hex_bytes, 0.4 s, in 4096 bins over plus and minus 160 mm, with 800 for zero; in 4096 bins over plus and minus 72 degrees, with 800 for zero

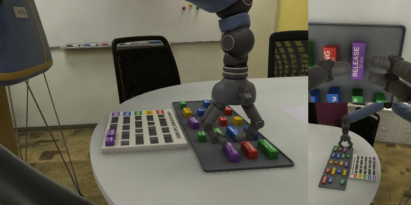R 196 311 633, -1 100 0, -100 -1 -4, 27, tips 0 -25 159, 15 24 160, -15 24 160. Base. Camera 359, -1 29 96, 100 3 0

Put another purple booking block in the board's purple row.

7F77FB8208017FC806D28800800800800800800800800800800800800
